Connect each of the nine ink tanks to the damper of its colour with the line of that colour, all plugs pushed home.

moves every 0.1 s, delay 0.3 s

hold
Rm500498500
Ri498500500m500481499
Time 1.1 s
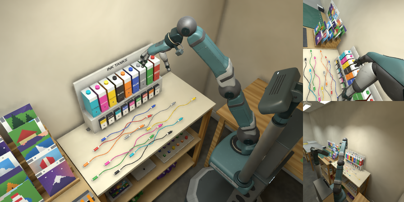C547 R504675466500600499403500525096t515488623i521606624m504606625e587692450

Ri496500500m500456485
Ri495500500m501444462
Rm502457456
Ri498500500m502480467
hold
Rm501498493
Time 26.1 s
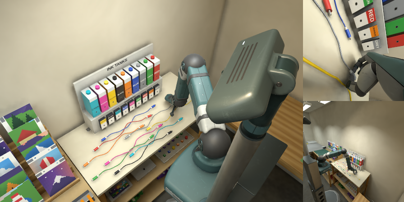C547 R536798521535588531435499576002t518532607i520555608m506543571e544666458

hold
hold
Rm500500497
hold
R501502500
R501500500m500501499
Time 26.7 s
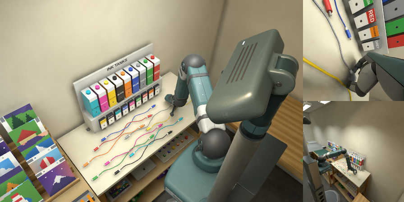C547 R536798521535588531435499576002t517533607i519555608m506543566e543666458

R501496500
R501492500
R501488500t500506495i502489493m500501499
R501485500t500502497i502492495
R500484500
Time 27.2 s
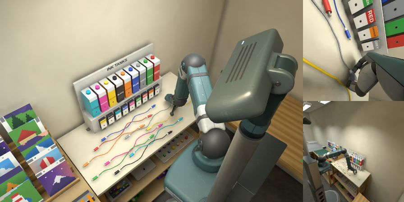C547 R536797520535588531434500576002t518533607i519555609m506544563e544665458

R500486500t500502498i498492495
R500491500
hold
R500499500
hold
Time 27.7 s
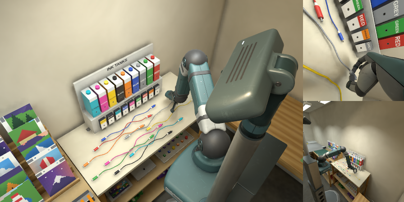C547 R536789521535588531434499576003t518533607i520555609m506545562e544658455

hold
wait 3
R494495493499499500500t501506496i501489493m500500501
R488490485499498500500t501510494i502486490
R485485481499498501500
R484481479499498502500
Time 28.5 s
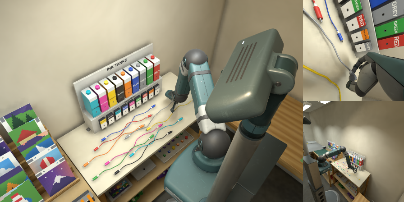C547 R536788520535588531434500575003t518533607i520555609m506545562e544658455

R483476479499499503500
R483472479498500504500t500511493i503485490
R483468478497502505500m500500499
R483465479497503506500t500514491i504482487
R484461480496504507500t500517490i504480485
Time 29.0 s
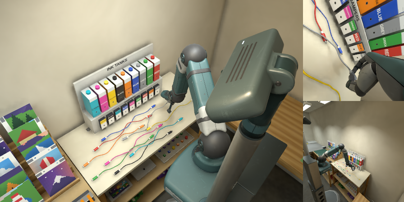C547 R528778509531590531432498573002t519533607i519555608m506545563e540647449

R484457481495506508500t501519488i505478483
R487456484495507508500t502521485i506476480
R491456488495508508500t502524483i506475478
R495457494495509508500
R498459498495510508500t501523484
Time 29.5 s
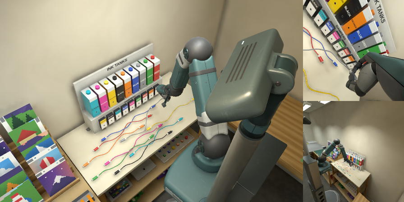C547 R519759499522595523437495578002t519533607i519555608m506545562e539629433

R500461500495511508500t501521486i506476479
R501462501495510507500t500517489i505478483m500500499
R501462501496509506500t499513492i504481486m500501498
R499463499497508506500t499509494i504485489
R494469496498504504500t499508495i503485490m500501500
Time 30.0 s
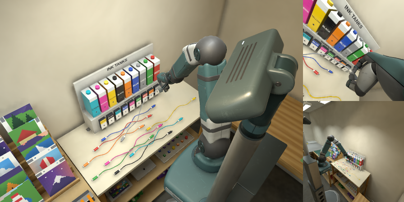C547 R516734495509599511455494589001t519534606i519555608m506545562e545616414

R488475493499499501500m500499501
R483482490499496500500
R479488488499495500500
R478491487500495500500
R478493487500494500500
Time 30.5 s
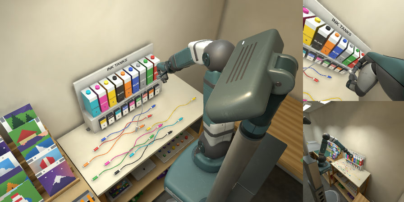C547 R513717493502600507461495592002t519533607i519555609m506546561e549611401

R479495487500495500500
R481495487499495500500
R490488484497496499500
R501479481495498498500t499510493i503484488m500500501
R506475479494499497500
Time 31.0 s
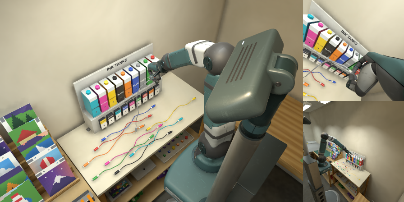C547 R502713486502600506452495588002t519533607i519555609m506545562e548610396

R508475479494498496500
R508480479493498495500t500513492i504482486
R508485477492498495500t500516490i504480483
R509494476492498495500t501518488i505478481
R509502476493498495500t502521487i506476479
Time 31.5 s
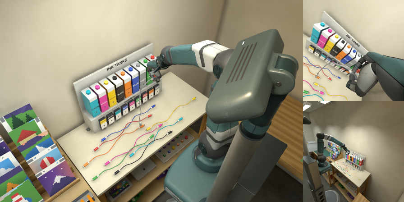C547 R503702475507600497449506586002t518533607i519555609m506545563e553608385

R508509478493498495500t502520487
R508514480493498496500t501517489i505478481
R507516481494498496500t501513492i505481485m500501499
R506515482494498496500t500509495i503484488
R504509489t500508495i503485489m500500499
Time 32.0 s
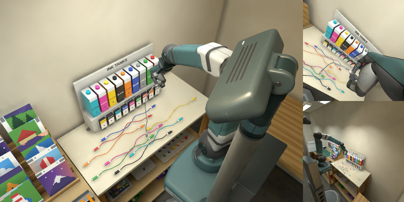C547 R509702462516597484446522582001t518534606i519554609m506545563e557607378

hold
hold
hold
hold
hold
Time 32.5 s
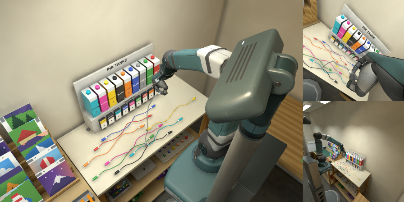C547 R511707456520596478446529579002t518534607i519555609m506545561e557607378

hold
hold
hold
hold
hold
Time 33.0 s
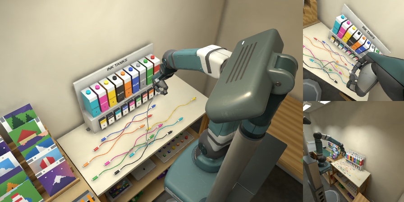C547 R511707456520595478446529579002t518534607i519555609m506545561e557607378

hold
hold
R501503501
R501505503
R501506504
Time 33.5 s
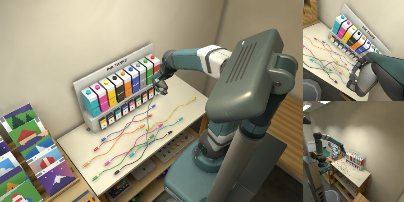C547 R511707456520596478446529579002t518534607i519555609m506545561e557607378

R502506504500501500500
R502506503
R502506503500501500500
R502507504500501500500
R502507504500501500500
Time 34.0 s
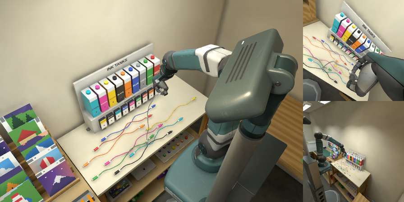C547 R512710458520595478447529579002t518534607i519555609m506545561e556607380

R502506504500501500500
R503506504500502500500
R509507506500504500500
R517508508500506500500
R525512512500508500500
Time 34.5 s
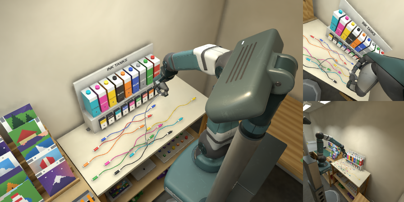C547 R513713459520595478448530580002t518534607i519555609m506545561e554608383

R532516515500510500500
R536522520500511500500t500509495i503483487m500500501
R539526523501512500500t501512493i504481484
R539529524501511499500t501515491i504479482
R537531525500509499500t501518489i505478480
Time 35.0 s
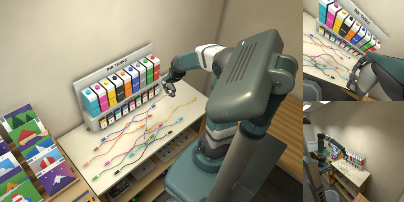C547 R524720465516595475461530587002t518534607i519555609m506545561e553608387

R535533525500506498500t502520488i506476478
R534535524501504498500t503522486i507474475
R533536523501502498500
R531537522500500497500
R528540522500497497500
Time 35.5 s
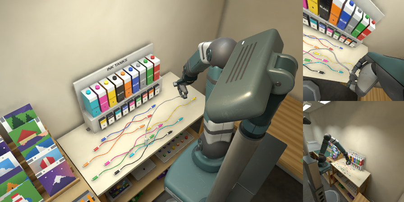C547 R543737478513595472476531592002t518534607i519554609m506545562e553612406

R524541523500494496500
R518539523500489495500
R512535522500486495500
R506530520500485495500
R502525518500484495500
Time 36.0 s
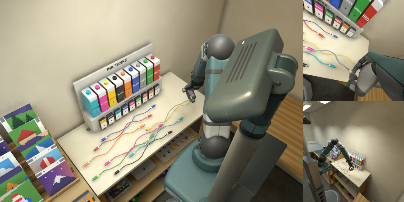C547 R558758490520594472474533591001t518534607i519554609m506545562e557624429

R498520515500483495500
R495515513500483495500
R492512510500483495500
R490510509499483496500
R488507509499483496500t501521487i506475476
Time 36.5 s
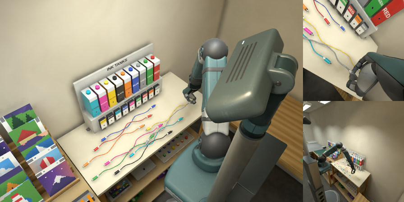C547 R560772500537591479452538579001t518534607i519554609m506545562e557637443

R487506508500483496500t501517490i506478480m500500499
R486506507500483496500t500513493i505481483m500501498
R486505508500483496500t499508496i504484487
R485505509500483496500t499507496m500500499
R485505509500483496500m500499501
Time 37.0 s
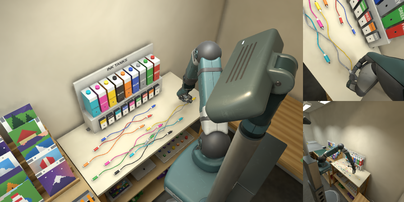C547 R555777506549587492432544559001t518534607i519554609m506545562e553643448

R484504508499483496500
R484504508499483496500
R484504508500483496500
R484504508500483496500t499509495i504483486m500500501
R483504508500483496500
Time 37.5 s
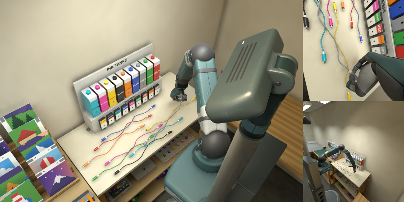C547 R548779511555583507421549537002t518533607i519554609m506545561e548648450

R483503508500483496500
R483503509500483496500
R483504509500483496500t500508496i504484487
R483504508500483496500t500509495i504483486
R483504509500483497500
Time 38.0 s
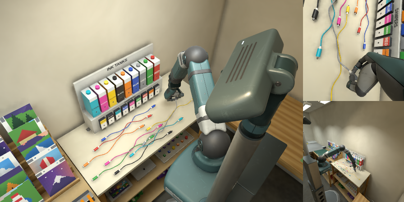C547 R539781516556579525418556510002t518533607i519554609m506545562e543652452

R483503509500483497500t500508496i504484487
R483503509500483497500t500509495i504483486
R482505510501483497500
R483505510501483497500t500511494i505482485
R484505510500484497500t500514493i505480483
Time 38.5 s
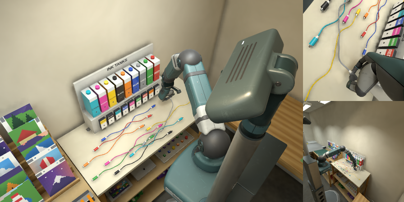C547 R529783522550575544424562481002t518533607i519554609m506545562e538657453

R484505510500485497500t500513493
R486505509500487497500t499509495i504483486
R489503508500489498500t499508496i504484487
R492503505500492499500
R495502504501495499500
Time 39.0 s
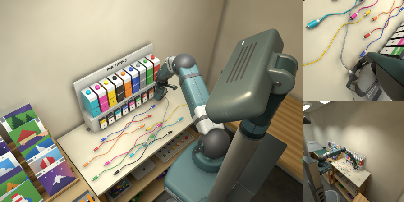C547 R519786528539572558437567460002t518533607i519554609m506545562e533663455

R497501502
hold
R500500500500500500500
hold
R500500500499500500500
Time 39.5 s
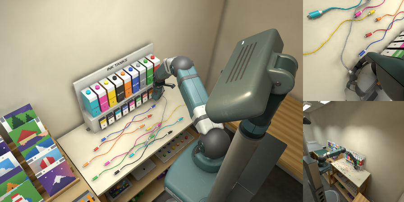C547 R516787531534571562443568454002t517533607i519554609m506545562e531667455

R500502500494502499500
R499503501490503497500
R497502503493502498500
R496501504
R496500504
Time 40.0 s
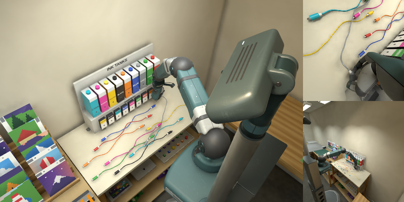C547 R516788531536574557443566451002t517533607i519554609m506545562e531668456

R496500504
R496500504
R497500503
R498498503t499509496i504483486
R498498503500500500500t500512494i505481484
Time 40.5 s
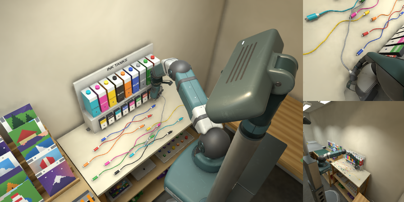C547 R514788533538576554443565449002t517533607i519554608m506545562e530673457

R499497502t500515492i505479481
R499497502t501518490i506478479
R499497502t501520488i506476476
R499497502t502523486i507475474
hold
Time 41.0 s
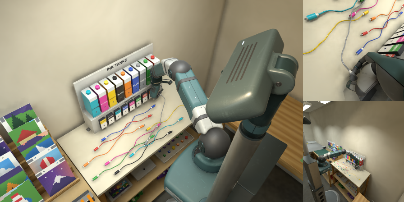C547 R514787533538576554443565449002t518533607i519554608m506545562e530674457

R498499503501499500500
R497500503502497500500
R496500503503496501500
R497499504503496500500
R498499504503495500500
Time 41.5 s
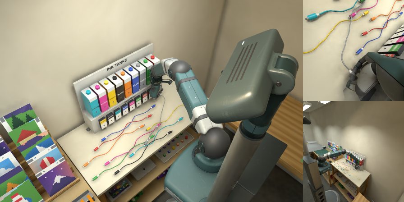C547 R514787534537575554444565448002t518533607i519554608m506545562e530674457

R497498505503495500500
R496497505503495500500
hold
R497497504502499500500
Rt499522487
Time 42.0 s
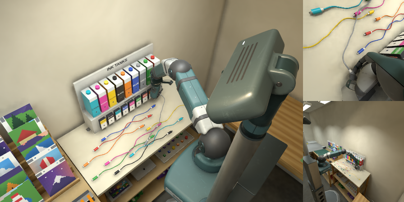C547 R513788534532573560448567447001t519534606i519554608m506545562e530673457

R496497503
R497497504
hold
hold
R497498503
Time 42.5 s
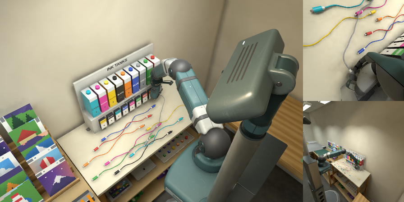C547 R513788535531572562449568447001t520534607i519554608m506545562e530672457

hold
hold
hold
hold
Rt500521488i506475477
R500500499500500500500t499511495i503486490
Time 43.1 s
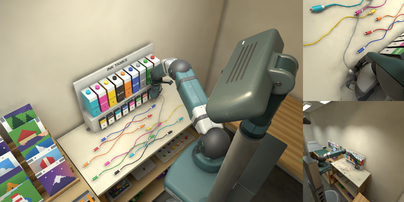C547 R513788535531572562449568447001t519534607i519554608m506545562e530672457

R502501496499500500500t500499500i500499500
Rt500498500i499502500
R502502497t501496500i500504500
R504501495501501501500t500495499i499508499m500499503
R505500494503502501500m500498507
R506499494504503502500t499498499m500499508
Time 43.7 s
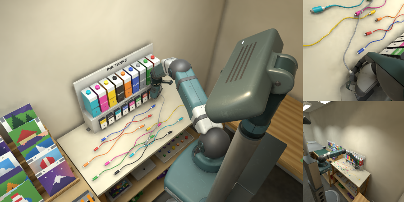C547 R513788535531572562449567447005t518531607i518556609m506545562e530672457

R506498494503503502500t499503500i500501500m500499507
R504499496t499504500m500500505
R501499499t500504500m500500502
R500500500500500500500m500500502
hold
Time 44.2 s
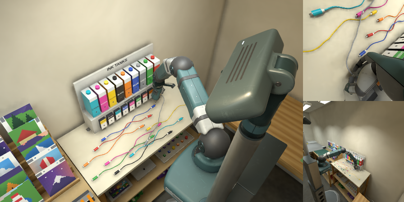C547 R516788532532570564446569452011t518527606i518563608m506543570e531667456

Rt500503500i501495500
Rt500503500m500501501
Rt500503500i501494500
Rt500503500i500494500
Ri500495500
Rt500502500i501495500
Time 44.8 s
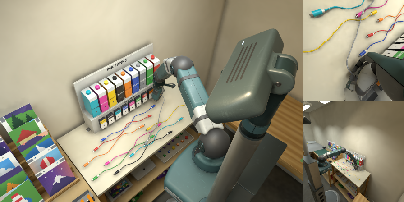C547 R516787531532570564445569452003t518533607i519559608m506543574e531667456

Rt500499499i500498499
Rt500502498i501496497m500500498
Rt500503498m500500497
Rm500500497
Ri500496498m500500497
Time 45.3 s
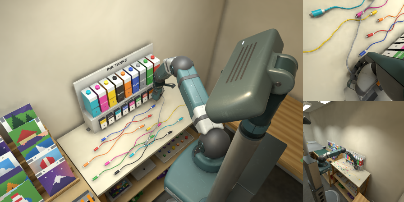C547 R516787531532570564445569452000t518535606i519553608m507544574e531667456

Rt500503499m500500497
Rm500500497
Rt501504498m500500497
Ri501495498m500500497
Rt500506498i501494497m500500497
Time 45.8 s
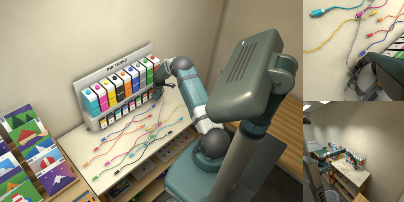C547 R516787531532570564445569452000t518536606i519552608m507544570e531667456

R500499501t501508496i502492495m500500497
R500498503t501509496i502492495m500500497
R499498504i502491494m500501498
R497499505t501509495
R495499506t501510495i502490494
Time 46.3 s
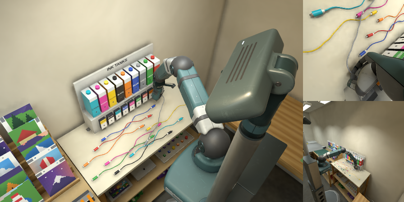C547 R516787532532570564445569452000t518537606i520552608m507544565e531667456

R494498507m500500501
R492497509t501511495i502489494
R491497510i502489493
R491497511t500512494
R491497511i502487491
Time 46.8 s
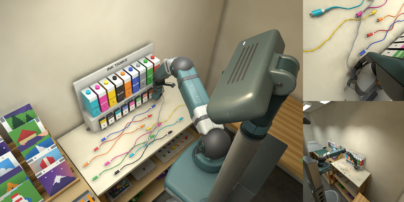C547 R516787532532571563445568452000t518537605i520552607m507545564e531668456

R491497510
Rt499513493i503486490
hold
Rt498514492i503485489m500500499
R492497509
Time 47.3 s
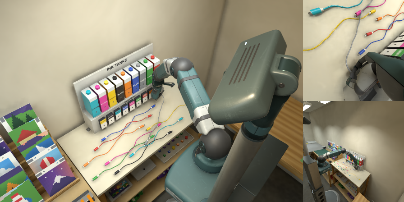C547 R515787533532571563445568452000t522537605i520552608m507545564e531669456

R497498504t498509496i502492493m500499501
R501499500t497499501i500505498m500499507
R502499499t496490501i498514499m500499506
R502499499t496488502i498515500
Rt497489501m499500502
R501499500t499496500i499504500m499500505
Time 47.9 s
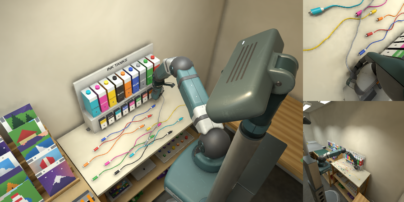C547 R515787532532570564445569452000t521537605i519553608m507544566e531668456

R499492495
R495484489500501501500i500499500m500500503
R490478482501503502500
R487477477502505503500
R486479474503508505500
